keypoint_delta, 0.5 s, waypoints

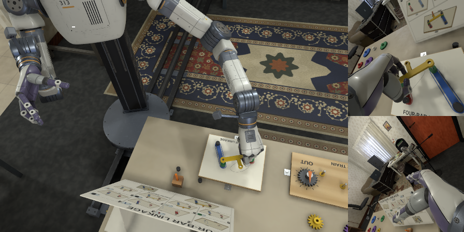R -389 518 436, 86 21 -47, -50 7 -87, 96, tips 15 -12 123, 21 106 124, 4 106 125, -13 107 122, -28 104 102. L 163 891 420, -3 100 -5, -14 4 99, 3, tips 18 -34 106, 18 -60 108, 7 -45 63, -10 -43 56, -22 -42 51. Base. Camera 949, -8 82 57, 99 10 0

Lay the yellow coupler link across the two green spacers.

R500500500 L501504502499500495498500504t501494497i501506497m500500500r500501500l501501501
